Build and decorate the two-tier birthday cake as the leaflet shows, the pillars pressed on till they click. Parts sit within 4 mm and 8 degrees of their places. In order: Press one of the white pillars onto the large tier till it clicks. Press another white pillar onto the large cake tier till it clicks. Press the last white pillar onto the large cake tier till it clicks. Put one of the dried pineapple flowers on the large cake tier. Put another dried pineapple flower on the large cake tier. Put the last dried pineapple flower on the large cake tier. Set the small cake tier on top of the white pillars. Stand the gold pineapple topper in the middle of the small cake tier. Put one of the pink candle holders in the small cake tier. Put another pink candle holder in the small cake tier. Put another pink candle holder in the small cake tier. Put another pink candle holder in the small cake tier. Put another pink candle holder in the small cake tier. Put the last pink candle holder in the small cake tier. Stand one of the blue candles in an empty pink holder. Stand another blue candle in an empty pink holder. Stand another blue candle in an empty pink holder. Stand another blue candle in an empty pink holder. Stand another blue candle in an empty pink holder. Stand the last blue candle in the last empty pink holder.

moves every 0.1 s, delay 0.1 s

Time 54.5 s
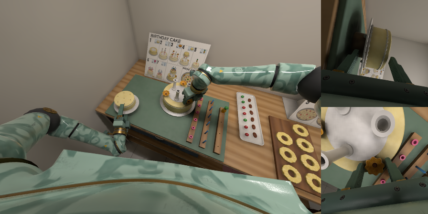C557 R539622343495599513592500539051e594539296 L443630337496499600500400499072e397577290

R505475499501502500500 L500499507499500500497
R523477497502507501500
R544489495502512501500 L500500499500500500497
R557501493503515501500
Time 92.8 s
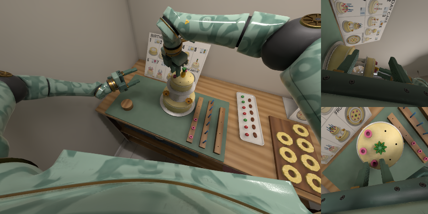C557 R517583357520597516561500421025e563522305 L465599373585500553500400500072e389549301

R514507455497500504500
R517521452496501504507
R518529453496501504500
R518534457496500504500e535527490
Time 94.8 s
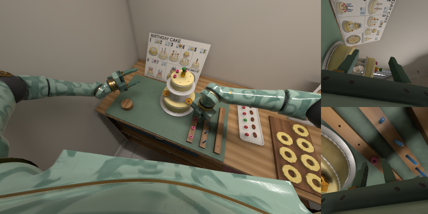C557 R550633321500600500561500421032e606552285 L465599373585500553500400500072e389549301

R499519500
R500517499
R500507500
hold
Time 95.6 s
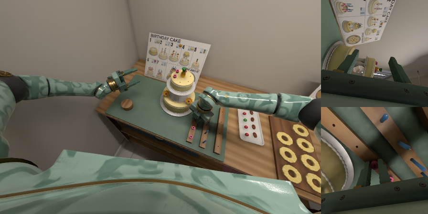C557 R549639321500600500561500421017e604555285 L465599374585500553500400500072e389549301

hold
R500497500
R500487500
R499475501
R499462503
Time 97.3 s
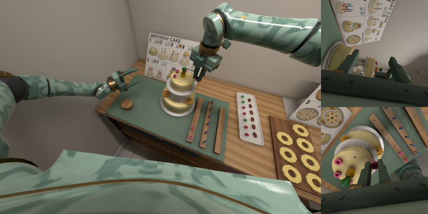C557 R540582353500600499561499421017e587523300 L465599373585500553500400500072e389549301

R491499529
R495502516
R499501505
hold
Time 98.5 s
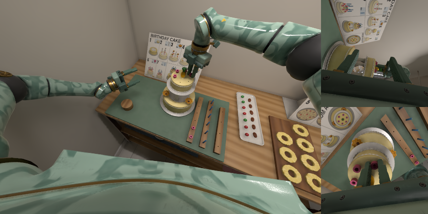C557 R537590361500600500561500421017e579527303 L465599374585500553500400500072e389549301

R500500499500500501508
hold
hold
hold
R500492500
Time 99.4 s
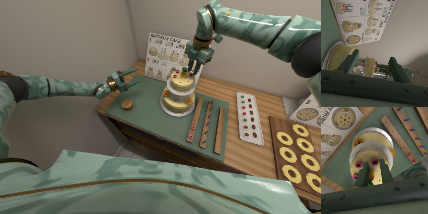C557 R538583361500600501562500422025e580524302 L465599373585500553500400500072e389549301

R508454489501490499500e511472491
R512476482501490499507
R516504474501490499500
R515529469501490499500
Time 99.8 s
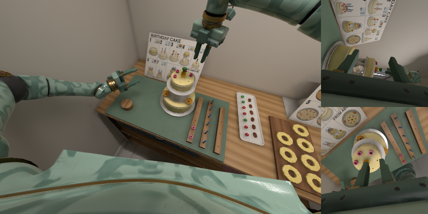C557 R541565357501600503573501432032e585513299 L465599374585500553500400500072e389549301

R513541469501489499500
R508546470501489499500
R506548470502488499500
R504548469502489499500
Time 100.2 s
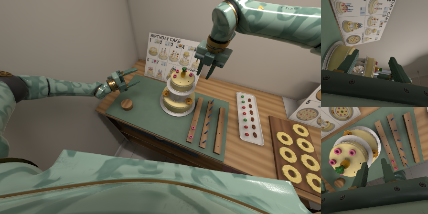C557 R546580344502600506583502444032e598520294 L465599373585500553500400500072e389549301

R503547469502489499500
R502548469501488499500
R501547469501488499500
R499546469502489499500
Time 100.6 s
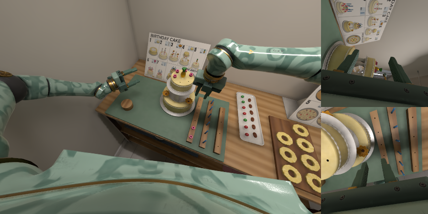C557 R547603330502600509592501461032e606533289 L465599373585500553500400500072e389549301

R498546468502489499500
R497545467502488499500
R496543467502488499500
R496539470502490499500e500525494
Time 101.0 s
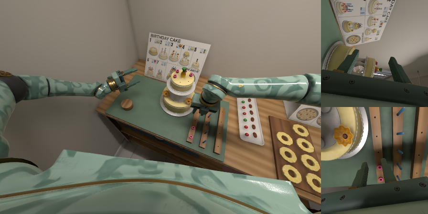C557 R546619319502599512597501475032e607540287 L465599373585500553500400500072e389549301

R496531476501492499500e499522495
R497519484501495500500e499514497
R498508492
hold
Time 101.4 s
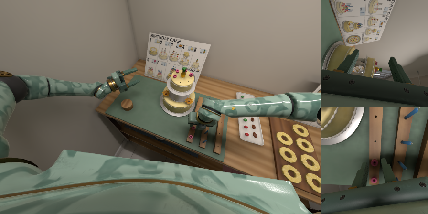C557 R544633308501599514599501487032e607549285 L465599373585500553500400500072e388549301

hold
hold
R500510500
R499520500
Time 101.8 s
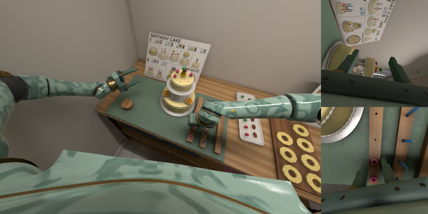C557 R544634308501599514599501487032e607549285 L465599373585500553500400500072e389548301

R499517500
R500507500
hold
hold
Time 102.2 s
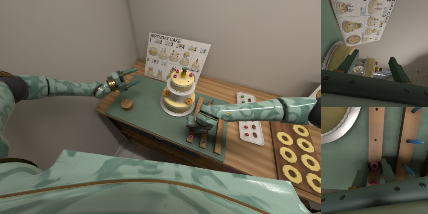C557 R544639308501599514599501487032e606552285 L465599373585500553500400500072e388548301

R500499500500500500483
hold
hold
hold
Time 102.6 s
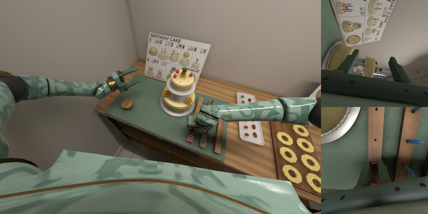C557 R544639308501599514599501487017e606552285 L465599373585500553500400500072e389548301

R500497500
R500487500
R500474500
R498461503
R495453508
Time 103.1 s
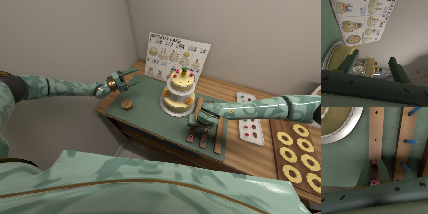C557 R544634308501599514599501487017e607549285 L465599373585500553500400500072e388548301

R492449514
R489451519
R487452524
R486454527
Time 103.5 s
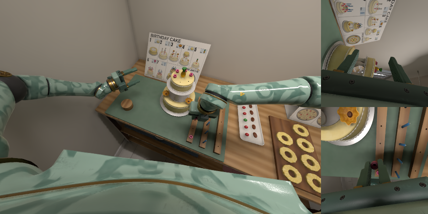C557 R541614314501599514599501487017e607537288 L465599373585500553500400500072e388548301

R484455530
R483457532
R482460534
R481464536
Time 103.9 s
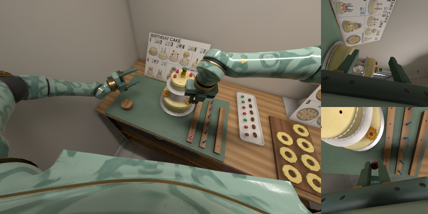C557 R535595326501599514599500487017e600526293 L465599373585500553500400500072e388548301

R479469539
R478476541500499500500
R481488536
R486498528
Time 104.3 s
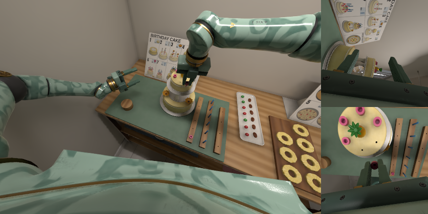C557 R527582342502599513599500487017e587519299 L465599373585500553500400500072e389548301

R493502515
hold
hold
hold
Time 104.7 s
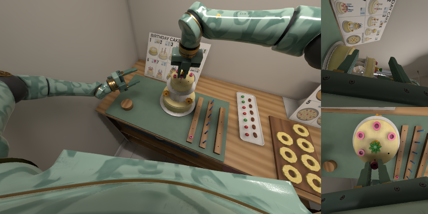C557 R523582350502599513599500488017e581519302 L465599373585500553500400500072e388548301

R500505500e500507501
R500511500
R500517500
R500519499
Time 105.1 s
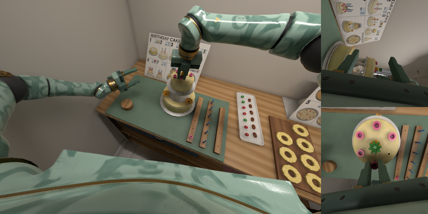C557 R523584350502599514599500488017e581522302 L465599374585500553500400500072e389549301

R500513499
hold
hold
R500499500500500500508
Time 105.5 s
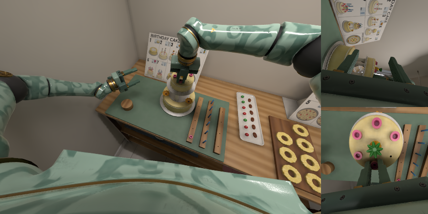C557 R523590350502599514599500488017e581525302 L465600374585500553500400500072e389549301

hold
hold
R500500499
R500498499
R501487498
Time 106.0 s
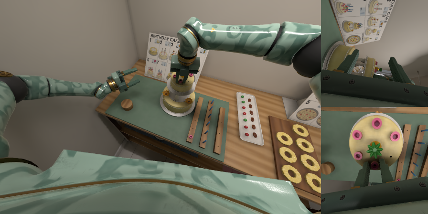C557 R523590350502599514599500488025e580525302 L465600374585500553500400500072e389549301

R502477494
R506485479499500500500
R511503462497500500500
R515520454497501500500
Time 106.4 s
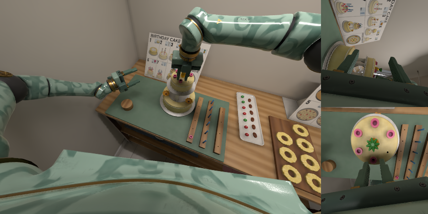C557 R524584347502599513599500488025e583521301 L465600374585500553500400500072e389549301

R515530453497501501507
R513536456496500501500
R512539458496500500500e521526490
R512541459496500500500
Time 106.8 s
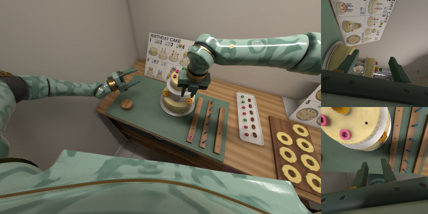C557 R529595328501600510599501487032e594526297 L465600374585500553500400500072e389549301

R512542461497500500500
R511543462497500500500
R510543463497500500500
R510544464497500500500
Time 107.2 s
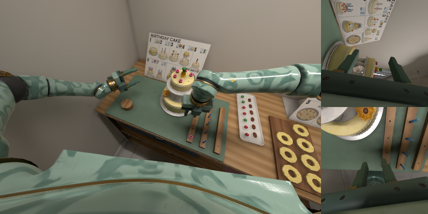C557 R534612312501600505599500487032e601537292 L465599373585500553500400500072e388548301

R510543466497500500500
R509537472497500501500
R506527479
R503515488
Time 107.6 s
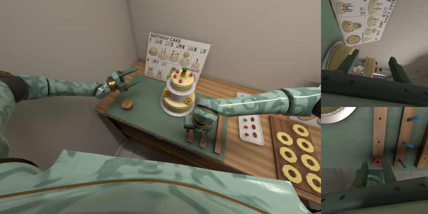C557 R538631297500600500599500487032e604549287 L465599373585500553500400500072e389548301

hold
hold
hold
hold
R500510500
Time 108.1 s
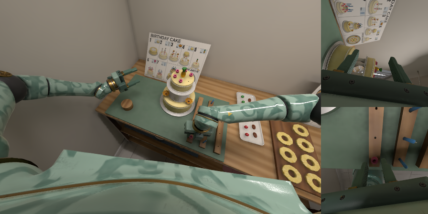C557 R539633295500600500599500487032e605550287 L465599373585500553500400500072e389548301

R500520500
R500517500
R500507500500500500500
hold
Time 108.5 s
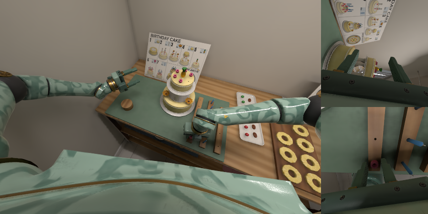C557 R539639295500600500599500487032e603553286 L465599373585500553500400500072e389549301

hold
R500500500500500500483
hold
hold
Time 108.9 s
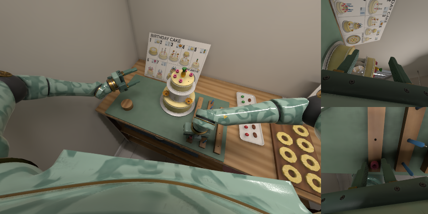C557 R539639295500600500599500487027e603554286 L465599373585500553500400500072e389548301

hold
R500497499
R500486499
R500472501
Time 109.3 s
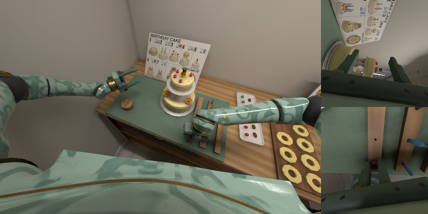C557 R539638295500600500599500487017e603553286 L465599373585500553500400500072e389549301

R499460510
R498454520e503473505
R497452529e499472507
R497453533
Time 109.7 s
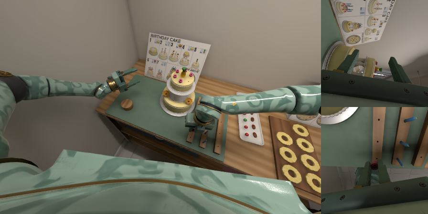C557 R538620303500600500599500487017e605542289 L465599374585500553500400500072e389549301

R496454536
R496456537
R496457539
R495458540
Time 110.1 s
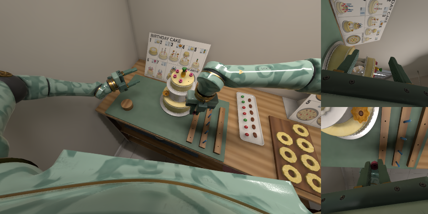C557 R537603316500600500599500487017e603533291 L465599373585500553500400500072e389549301

R495460542
R495462545
R495469547
R495475548
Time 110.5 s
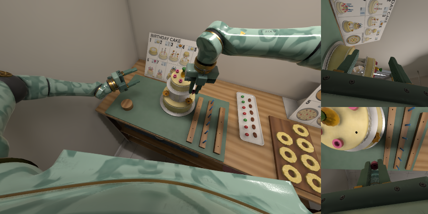C557 R535586337500600500599500487017e593521297 L465599374585500553500400500072e389549301

R495485543
R496496533
R499501519
hold
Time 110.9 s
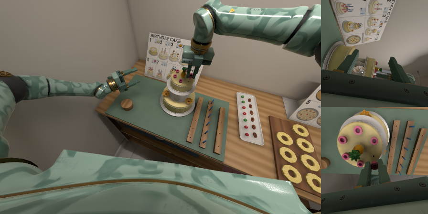C557 R533582351500600499599500487017e584519301 L465599373585500553500400500072e389549301

hold
R500501499
R499502499
R499506499
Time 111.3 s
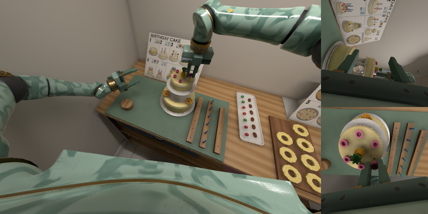C557 R533583351500600500599500487017e584519301 L465599373585500553500400500072e389549301

R500512499
R500517499
R500518499
R500512499
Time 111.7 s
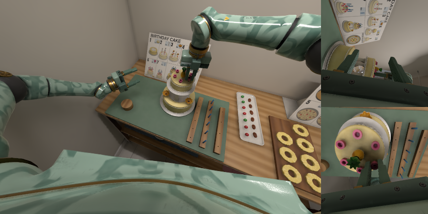C557 R533588351500600500599500487017e583522301 L465599373585500553500400500072e389549301

hold
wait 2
R500500500
R500500500500500501508
hold
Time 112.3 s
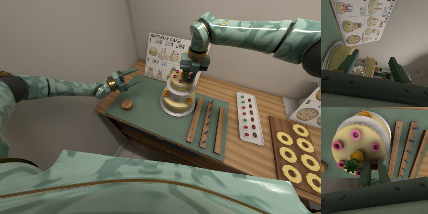C557 R533590351500600500599500487017e584523301 L465599373585500553500400500072e389549301

R500500500500500500500
hold
R500499499
R501489499
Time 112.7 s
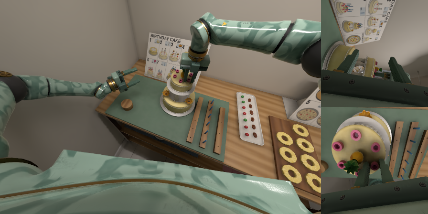C557 R533590351500600500599500487025e584524301 L465599373585500553500400500072e389549301

R503476500501500500500
R517477500503500500500
R537489500505500499500e531496486
R550508501506500499500
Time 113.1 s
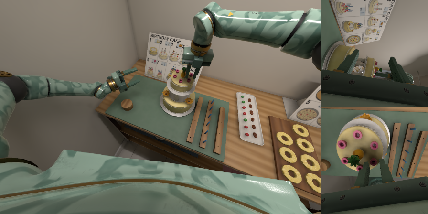C557 R535583351500600502599500487025e586520300 L465599373585500553500400500072e389549301

R551524502506500499497
R546535502506500499500
R543540502506500499500
R540542501506500499500
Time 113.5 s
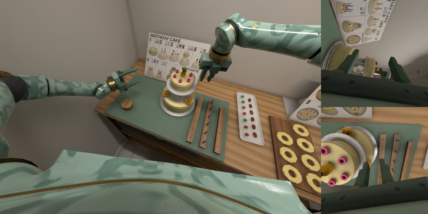C557 R555591352501599511599500487025e601524292 L465599373585500553500400500072e388548301

R539545501506500499500
R536546501507500499500
R534546501507500499500
R528541501506500499500
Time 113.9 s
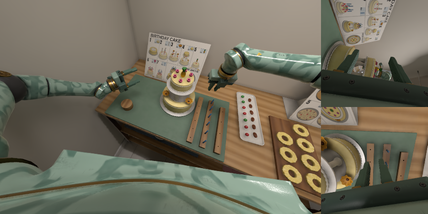C557 R571610352502598519599500487022e609534286 L465599373585500553500400500072e388548301

R522532501505500499500
R513520500
R506508500502501500500
hold
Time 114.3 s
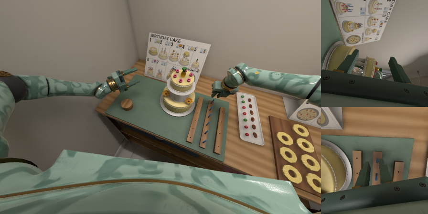C557 R581624353503597525599500488022e612542282 L465599373585500553500400500072e388548301

R499499500
hold
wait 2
R499499500
hold
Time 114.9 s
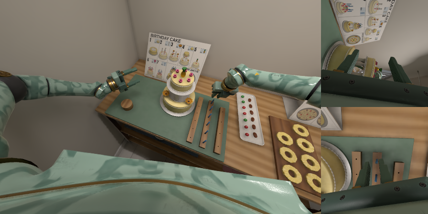C557 R581624353503597526599500487022e613542282 L465599373585500553500400500072e388548301

hold
hold
R502510498
R503520497
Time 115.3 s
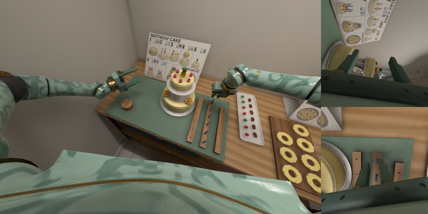C557 R581624353503597526599500487022e612542282 L465599373585500553500400500072e388548301

R503525498
R501523499
R500515499
R500506499
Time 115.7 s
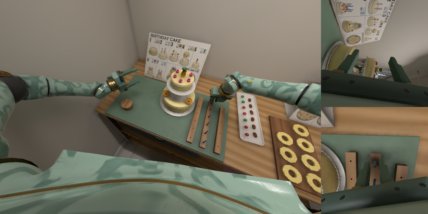C557 R582634352503597525599500487022e611547282 L465599373585500553500400500072e388548301

hold
hold
R500499500500500500485
hold
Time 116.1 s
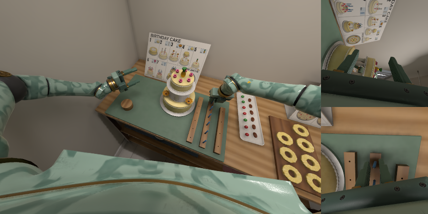C557 R582635352503597526599500487010e610548282 L465599373585500553500400500072e388548301

hold
hold
R500497500
R500486500
R499472500
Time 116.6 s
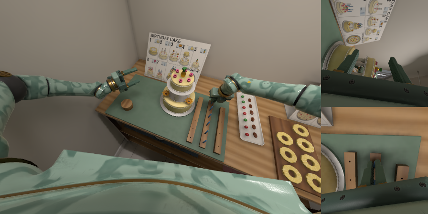C557 R582634352503597526599500487006e610548282 L465599373585500553500400500072e388548301

R493460506
R485455514
R477452521
R473453523
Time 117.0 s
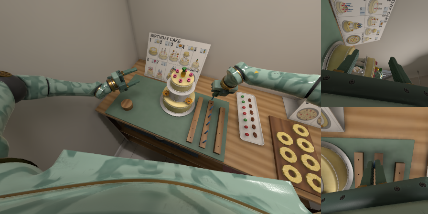C557 R579620355503596526599500487006e611540284 L465599373585500553500400500072e388548301

R469454523
R467455522
R465456521
R463457520
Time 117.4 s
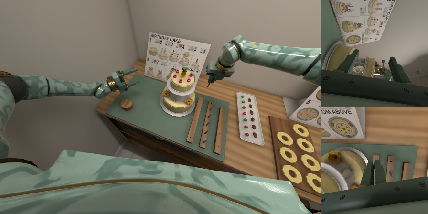C557 R567601365503597526599500487006e602531292 L465599373585500553500400500072e388548301

R461459518500499500500
R458461515
R454465510
R450468505
